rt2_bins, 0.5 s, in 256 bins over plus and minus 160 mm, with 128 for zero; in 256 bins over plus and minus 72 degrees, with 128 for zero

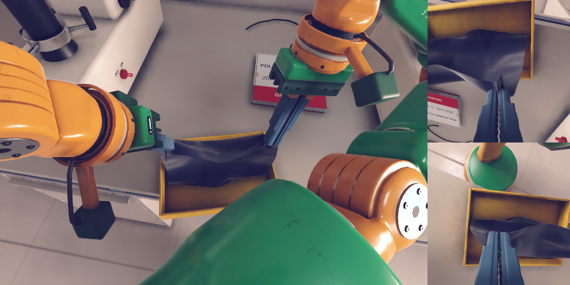R 197 -226 999, -6 24 -97, 47 86 18, 2. L 289 -74 999, 21 -38 -90, 52 82 -23, 2. Camera 107 -41 1296, 41 -29 -87, -58 -81 0

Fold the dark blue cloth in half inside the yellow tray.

0 157 112 84 120 121 127 238 158 113 83 118 125 131 255
